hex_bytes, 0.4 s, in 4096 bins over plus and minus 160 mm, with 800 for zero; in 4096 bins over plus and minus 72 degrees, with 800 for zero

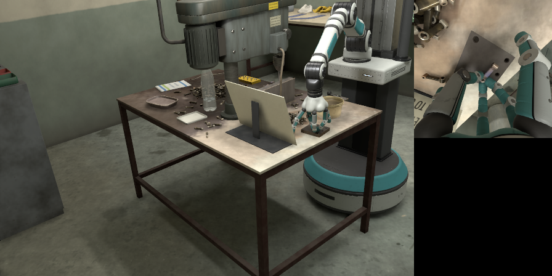R 401 699 1507, 4 100 2, 32 1 -95, 7, tips 0 -11 146, 89 -29 145, 6 9 146, -7 9 146, -89 -29 145. Base. Camera 728, -4 42 91, 100 9 0

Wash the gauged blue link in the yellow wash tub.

7FF8058227F97DD802FFF800800800800800800800800800800800800800800800800800800
